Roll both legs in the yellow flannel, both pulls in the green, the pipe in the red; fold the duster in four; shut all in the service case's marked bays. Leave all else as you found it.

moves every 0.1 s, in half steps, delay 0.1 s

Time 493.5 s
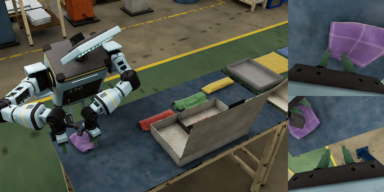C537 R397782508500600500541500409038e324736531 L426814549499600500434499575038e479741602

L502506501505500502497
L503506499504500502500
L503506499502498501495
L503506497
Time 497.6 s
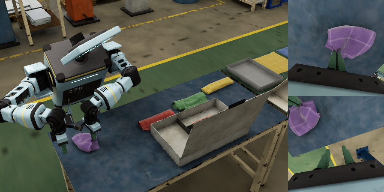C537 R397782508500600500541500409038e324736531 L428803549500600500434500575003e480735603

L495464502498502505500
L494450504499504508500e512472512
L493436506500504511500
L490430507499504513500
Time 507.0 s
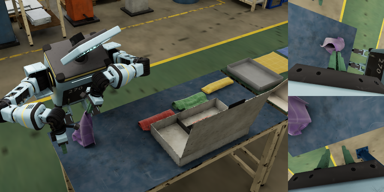C537 R397782508500600500541500409038e324736531 L427763555463593498448481584003e496727614

L550556487500500489500
R504500500 L552556486499502488500
R508500501500496500500 L552556486499502487500
R512500503500492500500 L554558487501502487500
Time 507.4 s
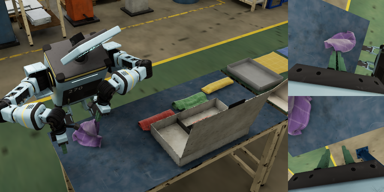C537 R398782508500600500541500409038e325736531 L438776552471596498448486584003e499732615

R516500503500492500500 L554558487501502487500e509516504
R522500505500492500500 L557556486499500487500e509514504
R524500506500490500500 L557552486499500487500e507514503
R524500506500492500500e521490498 L556548488500502489500
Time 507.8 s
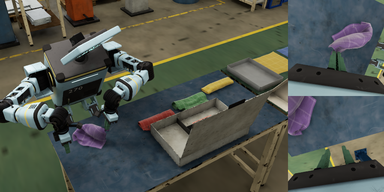C537 R401782508500600500546500411038e327736530 L449787550479598499447490584003e501735615

R524500506500496500500e521490498 L554542487500502489500
R526500510500498500500 L553540489500500489500
R529502513 L554538487500500489500
R533502515 L557536486500500491500
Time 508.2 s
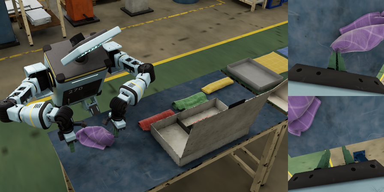C537 R406782510500600500550500413038e332735530 L461797547487599500447493585003e502739615

R537502516 L558534487500500491500
R538502517 L558534488500500489500
R538504517 L553530489500500489500
R535504515 L547524488500500491500
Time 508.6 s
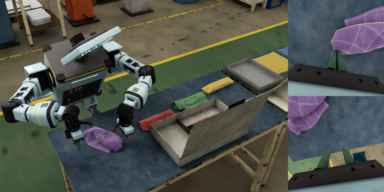C537 R414783514500600500550500413038e339735529 L474805544494600500447497585003e503742616

R529502513 L539520491499500493500
R522502510 L529516493e500502500
R513502506 L519510496499500497500
R505502502 L508504497
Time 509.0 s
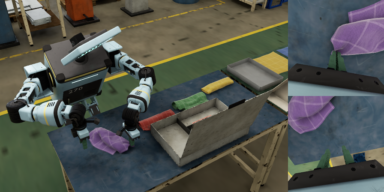C537 R421783516500600500550500413038e345735529 L483810543499600500447500585003e503744615

R502500501
hold
hold
hold
R505504504500496500500 L502498501
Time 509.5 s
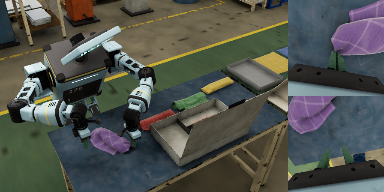C537 R422784517500600500550500413038e346735529 L484811542500600500447500585003e503744615

R514510508500492500500 L504496502
R525518513500488500500 L505494502499500502500
R533524519500482500500e530504502 L507492505498500504500
R543530526500478500500 L508490506498500505500
